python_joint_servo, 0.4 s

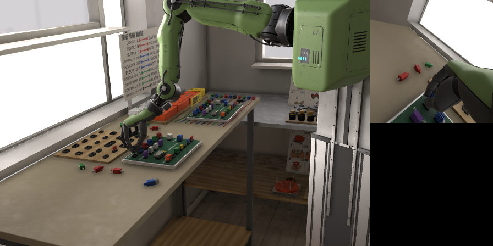R joints -61 123 111 -43 153, 467 -433 53, 15 2 -99, 83 -54 12, 3, tips 15 37 124, 23 51 124, 7 59 126, -10 43 55. Torso joints 788. Base. Camera 1061 755 545, -54 -79 -30, -82 57 -4
arm.servo_j([-1.072, 2.145, 1.942, -0.755, 2.666])
arm.gripper.move(0.003)
arm.move_thumb(0.015, 0.037, 0.124)
arm.move_index(0.023, 0.051, 0.124)
arm.move_middle(0.007, 0.059, 0.126)
arm.move_ring(-0.010, 0.043, 0.055)
torso.move(0.788)
base.move(0.000, 0.000, 0.000)

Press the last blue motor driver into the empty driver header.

arm.servo_j([-1.091, 2.163, 1.931, -0.751, 2.692])
arm.gripper.move(0.000)
arm.move_thumb(0.014, 0.052, 0.118)
arm.move_index(0.023, 0.050, 0.124)
arm.move_middle(0.006, 0.045, 0.119)
